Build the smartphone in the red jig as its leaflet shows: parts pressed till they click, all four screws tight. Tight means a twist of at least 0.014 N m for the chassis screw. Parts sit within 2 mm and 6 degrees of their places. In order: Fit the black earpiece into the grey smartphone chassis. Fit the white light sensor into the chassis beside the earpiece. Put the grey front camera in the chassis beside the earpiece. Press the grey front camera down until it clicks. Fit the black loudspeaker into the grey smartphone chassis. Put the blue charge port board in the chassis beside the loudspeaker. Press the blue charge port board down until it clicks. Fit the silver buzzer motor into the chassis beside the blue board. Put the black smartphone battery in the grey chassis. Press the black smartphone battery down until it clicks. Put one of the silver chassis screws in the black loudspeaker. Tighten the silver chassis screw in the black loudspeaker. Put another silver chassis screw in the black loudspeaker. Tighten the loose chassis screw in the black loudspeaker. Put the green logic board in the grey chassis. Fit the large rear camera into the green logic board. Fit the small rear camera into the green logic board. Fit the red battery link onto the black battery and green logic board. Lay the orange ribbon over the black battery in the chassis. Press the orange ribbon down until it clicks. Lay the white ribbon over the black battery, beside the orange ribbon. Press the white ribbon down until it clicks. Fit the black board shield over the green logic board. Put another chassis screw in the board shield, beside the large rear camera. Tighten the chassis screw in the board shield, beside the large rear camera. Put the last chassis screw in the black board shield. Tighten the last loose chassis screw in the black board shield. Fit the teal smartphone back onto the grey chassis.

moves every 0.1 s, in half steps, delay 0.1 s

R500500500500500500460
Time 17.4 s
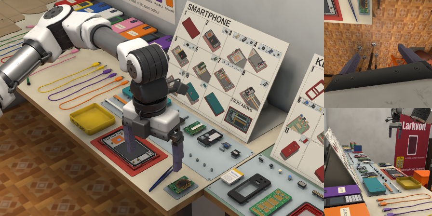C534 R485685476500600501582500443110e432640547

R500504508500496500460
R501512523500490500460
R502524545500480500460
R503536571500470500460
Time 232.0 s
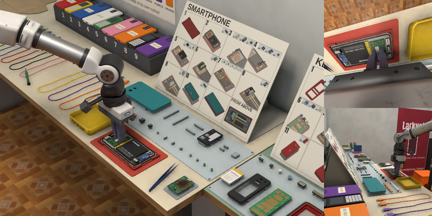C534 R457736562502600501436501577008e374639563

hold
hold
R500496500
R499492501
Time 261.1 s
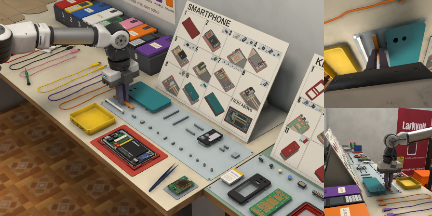C534 R457737612500600500577500564008e381658566

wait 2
R500486500
R500472494
R503460473
R507460444
R513472414
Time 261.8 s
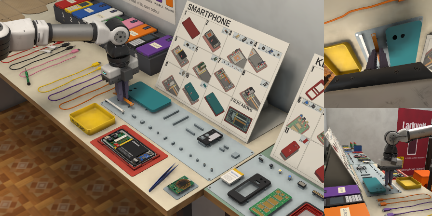C534 R457732610500600500577500564008e380655566

R515488397497500500500
R516500387
R516502387
R516502387
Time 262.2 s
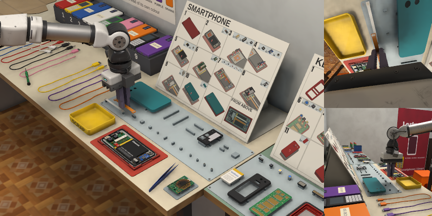C534 R460728591500600500577500564008e376649565

R517500389
R516500387
R516502387
R515506395
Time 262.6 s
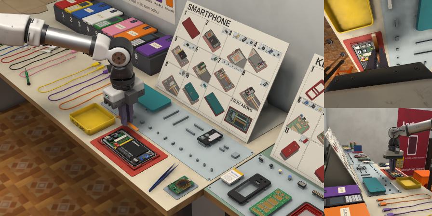C534 R463729568500600500576500564008e376645564

R514512407
R509522443
R504528474
R501520496
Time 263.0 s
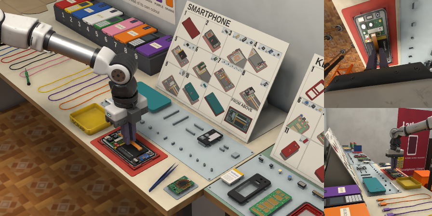C534 R465731550499600500577500564008e381644564

R500508500
hold
hold
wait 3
R500500500503502500500
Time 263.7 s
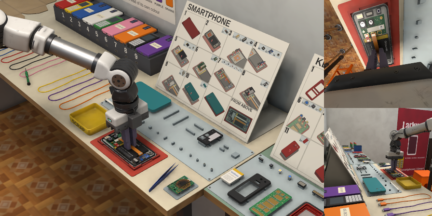C534 R465734550500600500577501564008e381646565

R499502501504502501500
R499506501
R501510501
R501512501
